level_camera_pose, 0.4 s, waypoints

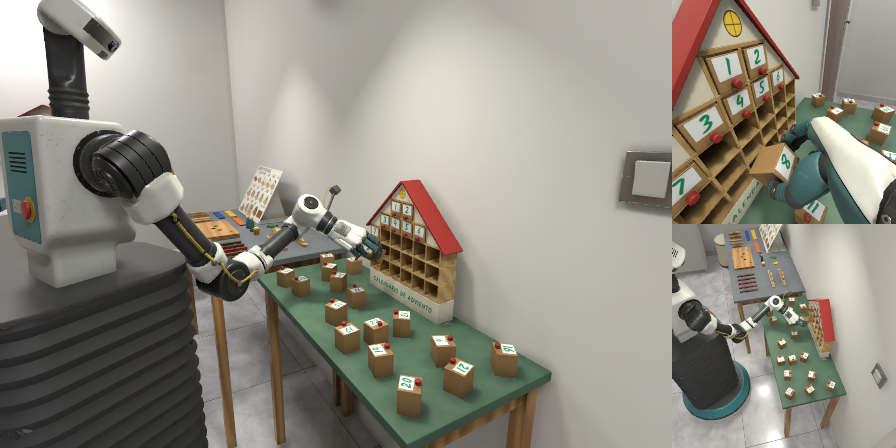R 96 346 1040, 55 74 38, 64 -8 -76, 40, tips 15 18 124, 24 74 125, 6 74 125, -10 42 57, -22 42 51. Base. Camera 506, 0 24 97, 100 2 0
R524586510555574538564492424040t500500500i500500500m500500500r500500500l500500500 B500500500

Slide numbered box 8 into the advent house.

R525581519572544553560500420026t502516497i499492499m499492498r500501499l500500499 B500499500
